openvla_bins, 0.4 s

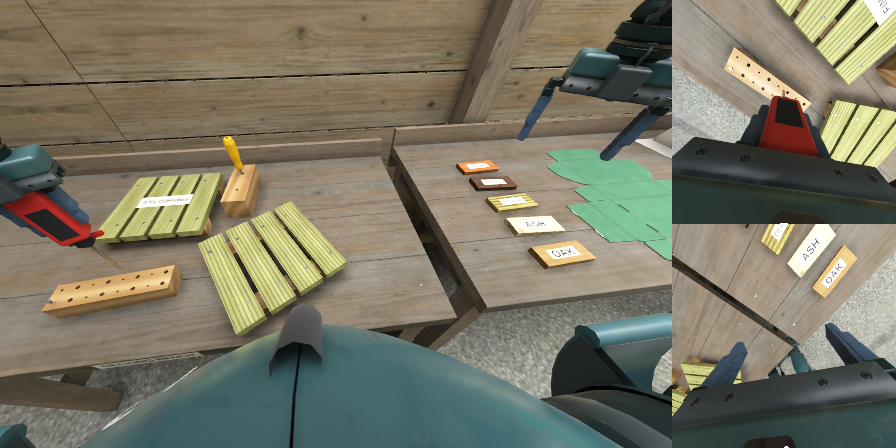R 392 -141 383, -1 67 74, 84 40 -36, 110. L -477 -3 389, 0 67 74, 82 -42 39, 42. Base. Camera 503, 0 -68 -73

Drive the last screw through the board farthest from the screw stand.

128 128 128 128 128 128 255 65 151 105 126 129 128 74 128 128 128
